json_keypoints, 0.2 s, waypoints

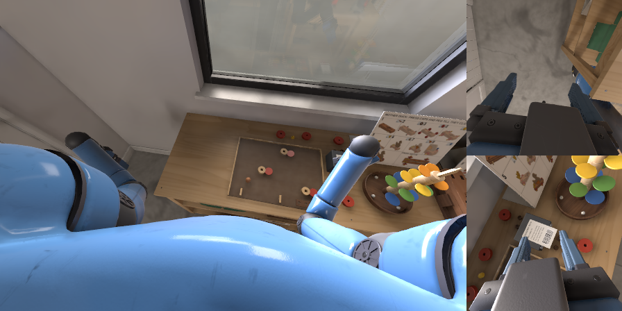R 490 -501 1051, 31 -58 -75, -88 -48 1, 53. L 341 659 917, 0 0 -100, 0 -100 0, 94. Base. Camera 95 10 1650, 47 7 -88, 15 -99 0
{"right": {"points": [452.8, -431.6, 1141.7, 522.2, -484.0, 1051.2, 457.7, -518.9, 1051.6]}, "left": {"points": [341.1, 658.7, 1037.4, 341.0, 601.7, 917.3, 341.0, 715.7, 917.4]}, "base": [0.0, 0.0, 0.000]}

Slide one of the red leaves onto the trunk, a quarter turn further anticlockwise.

{"right": {"points": [438.1, -387.0, 1121.6, 518.7, -418.0, 1030.5, 465.9, -468.9, 1030.7]}, "left": {"points": [341.0, 658.7, 1037.4, 340.9, 601.7, 917.4, 340.9, 715.7, 917.4]}, "base": [0.0, 0.1, 0.000]}
